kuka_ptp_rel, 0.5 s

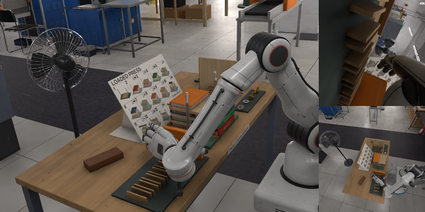R joints -54 25 115 -105 106 29, 485 157 76, 4 -95 -30, 100 4 0, 136, tips 21 -43 157, 30 175 157, 5 176 158, -18 176 153, -42 172 125. Torso joints 425. Base. Camera -136 1120 762, 53 -74 -41, -83 -56 -8

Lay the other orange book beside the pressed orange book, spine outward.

PTP_REL {A1 2.51, A2 -1.05, A3 3.50, A4 -0.48, A5 -2.59, A6 3.10}
